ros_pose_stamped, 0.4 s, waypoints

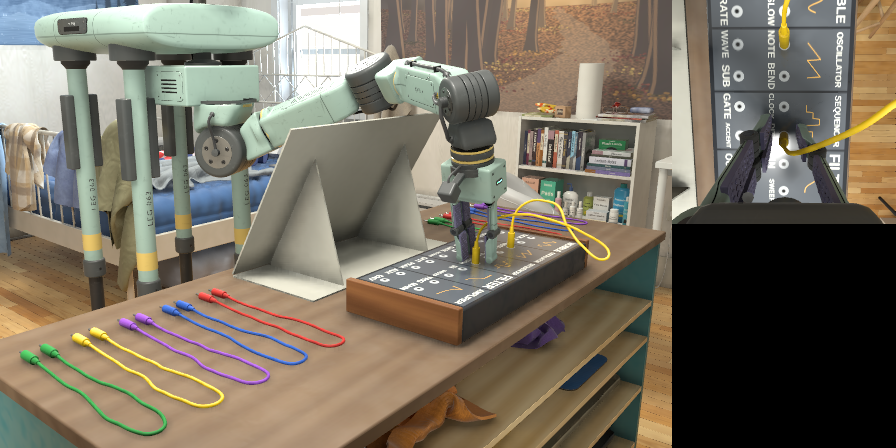R 846 -14 74, -1 23 -97, 100 0 -1, 31. Base. Camera 1338 -927 368, -64 73 -24, 76 65 0
pose: {position: {x: 0.8464, y: -0.0144, z: 0.0736}, orientation: {x: -0.704, y: -0.700, z: -0.077, w: 0.087}}
gripper: {position: 0.0306}
base: {forward: 0.0000, left: 0.0000, turn_left: 0.000}

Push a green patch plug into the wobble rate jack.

pose: {position: {x: 0.8468, y: -0.0319, z: 0.1348}, orientation: {x: -0.705, y: -0.699, z: -0.075, w: 0.089}}
base: {forward: -0.0001, left: 0.0002, turn_left: 0.000}
